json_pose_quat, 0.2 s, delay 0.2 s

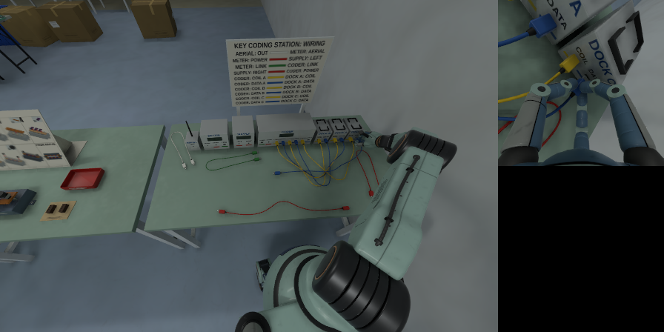R 561 -559 53, 71 -11 -69, 22 -91 36, 8, tips 0 -14 146, 6 3 142, -12 9 147. Base. Head -11 56. Camera 40 197 767, 54 -11 -83, -19 -98 0
{"arm": {"position": [0.561, -0.559, 0.053], "rotation": [0.130, 0.904, 0.172, 0.369], "gripper": 0.008, "thumb": [0.000, -0.014, 0.146], "index": [0.006, 0.003, 0.142], "middle": [-0.012, 0.009, 0.147]}, "base": [0.000, 0.000, 0.000], "head": [-0.196, 0.983]}

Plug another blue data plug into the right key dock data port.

{"arm": {"position": [0.566, -0.561, 0.052], "rotation": [0.131, 0.904, 0.172, 0.370], "gripper": 0.000, "thumb": [0.000, -0.005, 0.142], "middle": [-0.004, -0.001, 0.141]}}
